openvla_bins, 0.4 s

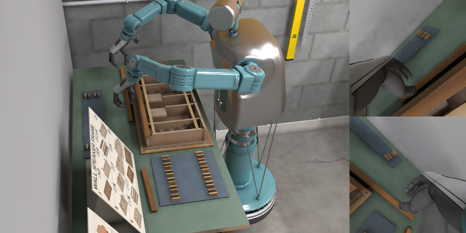R -274 -268 2181, 16 77 62, -97 24 -5, 27, tips 15 26 125, 21 67 125, 4 68 126. L -222 -64 1963, 17 76 63, 97 -25 4, 27, tips 15 -26 124, 21 -68 125, 5 -68 125. Base. Camera 1197, 1 -79 -61

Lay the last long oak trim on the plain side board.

123 147 153 129 130 126 72 128 128 128 128 128 128 128 128 128 128 135 133 128 128 128 73 128 128 128 128 128 128 128 128 128 128 128 128
